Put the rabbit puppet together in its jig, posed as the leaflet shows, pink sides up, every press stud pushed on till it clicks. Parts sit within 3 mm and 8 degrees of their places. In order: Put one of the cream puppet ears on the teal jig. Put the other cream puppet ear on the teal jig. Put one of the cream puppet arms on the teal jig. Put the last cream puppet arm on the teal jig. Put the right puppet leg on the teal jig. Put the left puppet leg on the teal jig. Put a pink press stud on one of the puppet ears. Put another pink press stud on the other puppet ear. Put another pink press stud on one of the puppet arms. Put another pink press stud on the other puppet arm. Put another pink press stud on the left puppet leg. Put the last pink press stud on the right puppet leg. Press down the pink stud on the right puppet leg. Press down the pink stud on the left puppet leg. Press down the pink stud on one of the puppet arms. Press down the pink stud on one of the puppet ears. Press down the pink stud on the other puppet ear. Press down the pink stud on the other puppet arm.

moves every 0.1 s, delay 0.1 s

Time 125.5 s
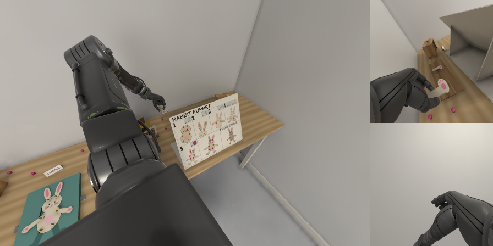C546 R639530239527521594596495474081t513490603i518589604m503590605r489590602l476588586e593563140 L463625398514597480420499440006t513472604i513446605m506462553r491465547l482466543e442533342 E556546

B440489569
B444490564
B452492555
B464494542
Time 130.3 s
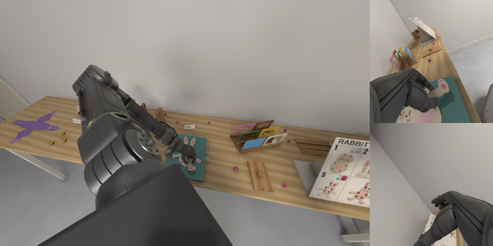C546 R641531240527521594596495474081t513490603i518589604m503590605r489590602l476588586e594564142 L505650324504597476401500485006t513472604i513446605m506462553r491465547l482466543e431552339 E556546

hold
hold
hold
hold
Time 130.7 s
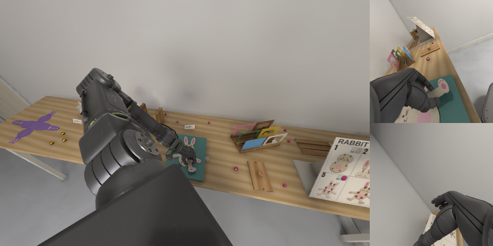C546 R641531240527521594596495474081t513490603i518589604m503590605r489590602l476588586e594564142 L505652324503597476401500485006t513472604i513446605m506462553r491465547l482466543e432554340 E556546

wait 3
L498500499
hold
hold
Lt501486496i502516495r500499499l500499500
hold
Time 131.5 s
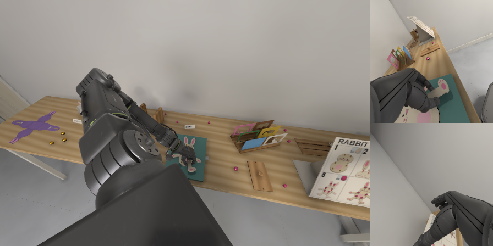C546 R640531240527521594596495474081t513490603i518589604m503590605r489590602l476588586e594564142 L505652324503597476401500485006t513472604i513446605m506462553r491465547l482466543e432554340 E556546

hold
hold
L500506500
L500512500500499500500
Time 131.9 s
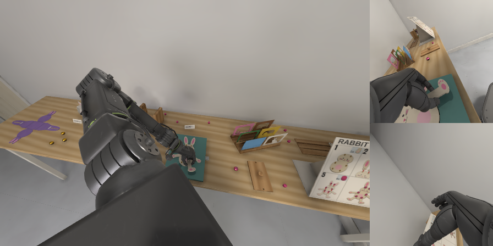C546 R641531240527521594596495474081t513490603i518589604m503590605r489590602l476588586e594564142 L505652324503597476401500485006t513473604i513447605m506462553r492464547l482465543e432554340 E556546

L500517500
L499518499500498500500
L499516499
L499512499
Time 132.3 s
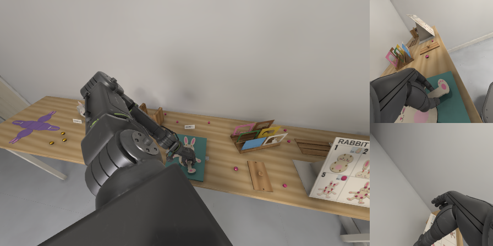C546 R641531240527521594596495474081t513490603i518589604m503590605r489590602l476588586e594564142 L505657324503597476401500484006t513473605i513447605m506462553r492464547l482465543e434558340 E556546

L499508500
L499505500
hold
L500501499
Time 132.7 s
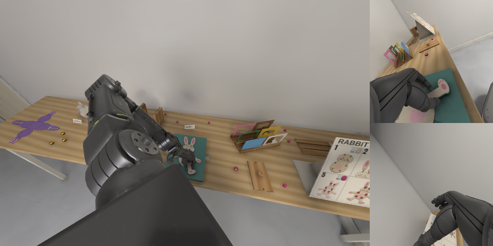C546 R640531240527521594596495474081t513490603i518589604m503590605r489590602l476588586e594564142 L505660324504597476401500483006t513473605i513447605m506462553r492464547l482465543e435560341 E556546

L500501498
L499500498
L498500499
L497500500
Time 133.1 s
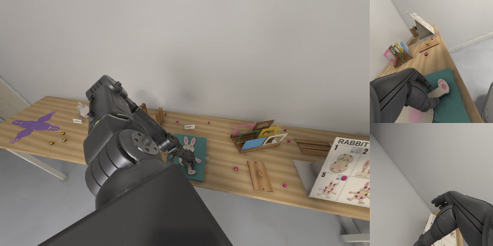C546 R640531240527521594596495474081t513490603i518589604m503590605r489590602l476588586e594564142 L505660324504597476401500483006t513473605i513447605m506462553r492464547l482465543e435560341 E556546

L498501500
L499501500
L500501500
hold
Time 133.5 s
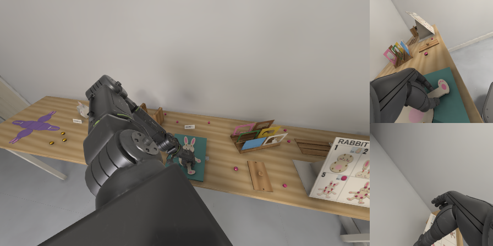C546 R640531240527521594596495474081t513490603i518589604m503590605r489590602l476588586e594564143 L505661324504597476401500483006t513473604i513447605m506462553r492464547l482465543e435560341 E556546

L500501499
hold
hold
hold
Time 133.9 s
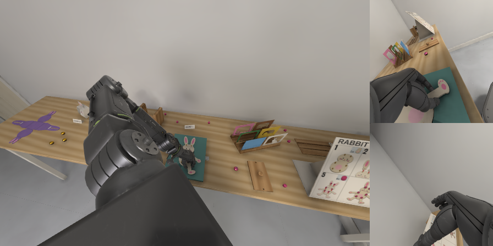C546 R640531240527521594596495474081t513490603i518589604m503590605r489590602l476588586e594564142 L505661324504597476401500483006t513473605i513447605m506462553r492464547l482465543e435561341 E556546

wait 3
Lt500492498i501508498
Lt501500500i500501500
Lt500501500i500499500
Lt500502500i500499500
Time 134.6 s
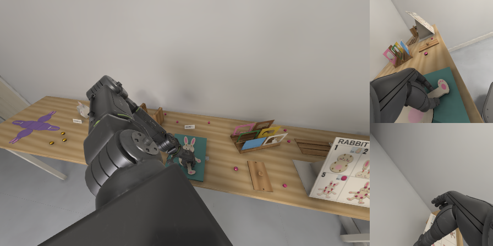C546 R640531240527521594596495474081t513490603i518589604m503590605r489590602l476588586e594564143 L505661324504597476401500483007t513473605i513445605m506462553r492464547l482465543e435561341 E556546

Lt500502500i500499500
Lt500503500i500498500
Lt500505500i500496500
Lt500506500i500496499
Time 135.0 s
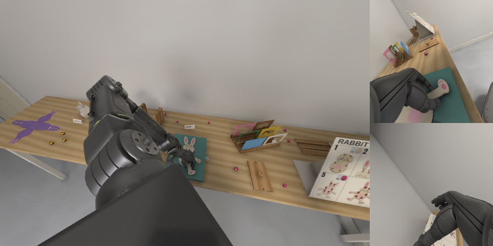C546 R640531240527521594596495474081t513490603i518589604m503590605r489590602l476588586e594564143 L505661324504597476401500483010t513475604i512444605m506462553r492464547l482465543e435561341 E556546

Li500498500
hold
L499493500i500502500
L499481500500499499500
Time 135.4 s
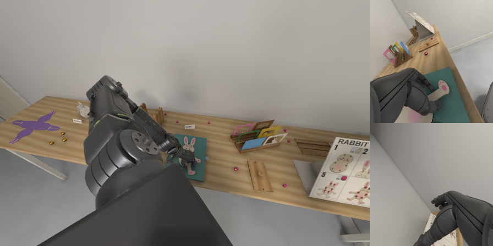C546 R640531240527521594596495474081t513490603i518589604m503590605r489590602l476588586e594564143 L505661324504597476401500483016t513480604i512440605m506462553r492464547l482465543e435561341 E556546

L496464504500496499500t500501500m500501503r500501502l500501502
L493448510500493499500m500501506r500501503
L486440522500491500500i500499500m500501506r500502506l501502505
L479441536500490500500t500499500m499500505r500500504l500501502
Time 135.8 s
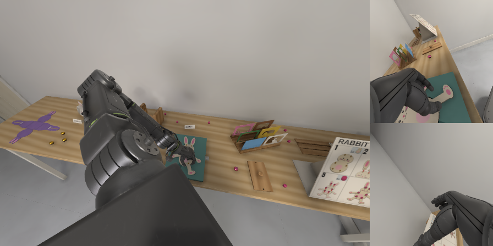C546 R640531240527521594596495474081t513490603i518589604m503590605r489590602l476588586e594564142 L505654325505597476402500481016t513481604i512442605m506463554r492465548l481465544e431553339 E556546

L472449549500489500500m499500504r500500502l501502503
L467459559500489500500m500500502r500500502l501501502
L463466565500489500500m500500502l501501502e502457486
L461470568500490500500
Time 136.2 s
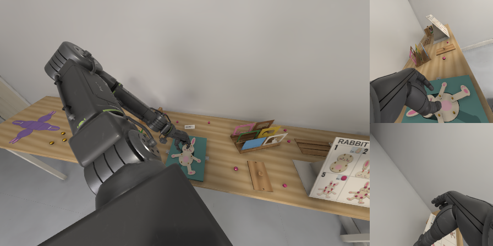C546 R641531240527521594596495474081t513490603i518589604m503590605r489590602l476588586e594564143 L497635339508597477405500468016t513480604i513441605m505464561r492466553l482468548e427534333 E556546

L461471569500490499500r500500502l500500501
L461472569500490499500
L461472568500490499500
L461472567500490500500l500499501
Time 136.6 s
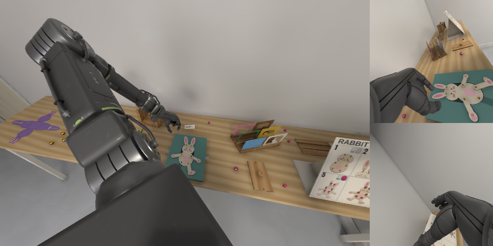C546 R641531240527521594596495474081t513490603i518589604m503590605r489590602l476588586e594564143 L485626362511597478409500458015t513480604i513441605m505464562r492466555l482468549e430524331 E556546

L462472567501490500500
L462473566501490500500
L465475560501491500500
L470479551500492501500
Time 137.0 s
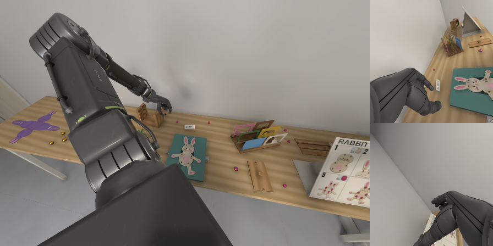C546 R641531240527521594596495474081t513490603i518589604m503590605r489590602l476588586e595564142 L474618381513597479414501449015t513480604i513441605m505464562r492466555l482467550e433523333 E556546

L478484537500494501500
L486490524
L492494512501497500500
L496497505
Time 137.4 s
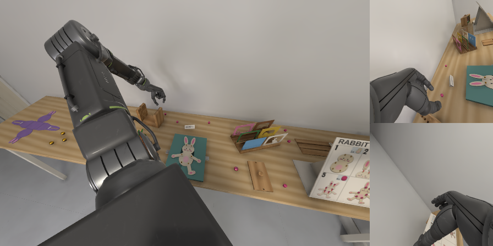C546 R641531240527521594596495474081t513490603i518589604m503590605r489590602l476588586e595564142 L464611398515597480419500442015t513480604i513441605m505464562r492466555l482467550e435526336 E556546

hold
hold
hold
hold
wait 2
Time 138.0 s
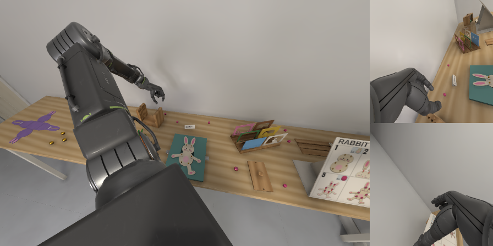C546 R641531240527521594596495474081t513490603i518589604m503590605r489590602l476588586e595564142 L463610400515597481419501441015t513480604i513441605m505464562r492466555l482467550e435527336 E556546

L500499498
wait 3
L500499499 B502498497
B509492490
B518483479
B527474469
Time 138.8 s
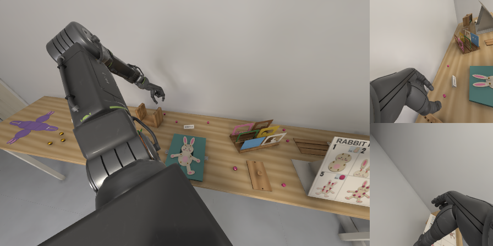C546 R641530240527521594596494474081t513490603i518589604m503590605r489590602l476588586e596564142 L464610399515597481419501441015t513480604i513441605m505464562r492466555l482467550e438527336 E556546

B535466459
B541460452
B544456447
B546455445
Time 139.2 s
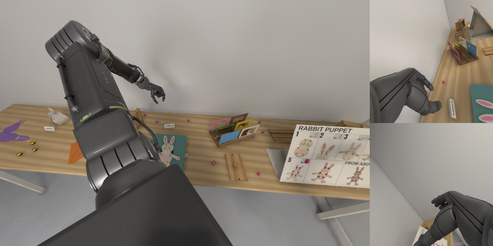C546 R641531239527521594596495473081t513490603i518589604m503590605r489590602l476588586e595564141 L464610399515597481419501441015t513480604i513441605m505464562r492466555l482467550e436526335 E556546

B546455446
B544457448
B539461453
B533468460
